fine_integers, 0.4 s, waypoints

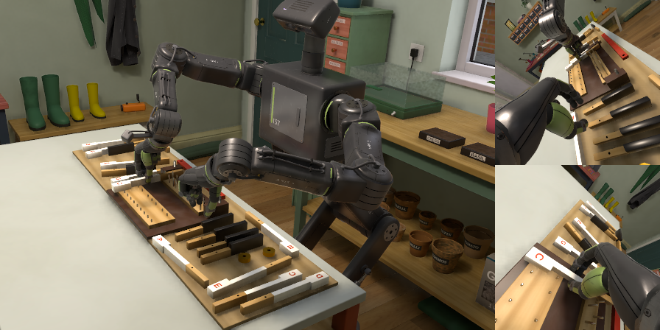R 493 -114 52, 1 -3 -100, 0 -100 3, 15, tips 16 32 125, 24 62 126, 7 62 125, -10 43 56, -22 42 51. L 506 233 120, 0 -19 -98, -8 98 -19, 30, tips 15 -24 124, 23 -69 125, 6 -69 125, -10 -40 66, -21 -39 60. Base. Camera 1023 1142 675, -53 -75 -40, -83 56 4
49333,-11391,5199,31115,76,191,1498,1611,3169,12495,2435,6177,12566,689,6158,12517,-990,4282,5558,-2191,4185,5107,50567,23273,11955,1201,-31167,3008,2998,1459,-2405,12390,2333,-6887,12523,603,-6918,12517,-987,-4037,6600,-2128,-3885,5973,0,0,0

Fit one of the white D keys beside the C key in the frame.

49423,-11394,6801,31114,80,193,1505,1622,3174,12493,2440,6233,12587,695,6196,12530,-1003,4259,5552,-2153,4189,5122,50578,23268,11952,1202,-31164,2996,3017,1472,-2384,12393,2332,-6904,12527,679,-6952,12521,-990,-4039,6606,-2147,-3891,5975,4,-2,0
